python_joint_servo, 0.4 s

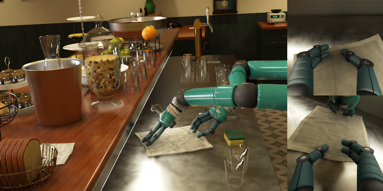R joints 107 52 -81 118 26 -67 161, 598 6 27, 78 32 -54, 49 -85 20, 32, tips 0 -25 146, 12 24 146, -12 24 146. L joints 122 29 -96 52 -120 62 -23, 800 83 20, 69 22 -69, 14 -97 -17, 31, tips 0 24 145, 12 -24 147, -12 -24 147. Torso joints 360. Camera 540 1584 638, 17 -95 -27, -99 -15 -6
right.servo_j([1.865, 0.909, -1.413, 2.063, 0.450, -1.168, 2.812])
right.gripper.move(0.032)
right.move_thumb(0.000, -0.025, 0.146)
right.move_index(0.012, 0.024, 0.146)
right.move_middle(-0.012, 0.024, 0.146)
left.servo_j([2.126, 0.512, -1.683, 0.901, -2.089, 1.088, -0.401])
left.gripper.move(0.031)
left.move_thumb(0.000, 0.024, 0.145)
left.move_index(0.012, -0.024, 0.147)
left.move_middle(-0.012, -0.024, 0.147)
torso.move(0.360)

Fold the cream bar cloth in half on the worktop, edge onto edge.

right.servo_j([1.858, 0.906, -1.414, 2.062, 0.441, -1.167, 2.814])
right.move_thumb(0.000, -0.025, 0.145)
left.servo_j([2.123, 0.509, -1.684, 0.896, -2.087, 1.087, -0.405])
left.gripper.move(0.033)
left.move_thumb(0.000, 0.026, 0.145)
left.move_index(0.012, -0.024, 0.146)
left.move_middle(-0.012, -0.024, 0.146)
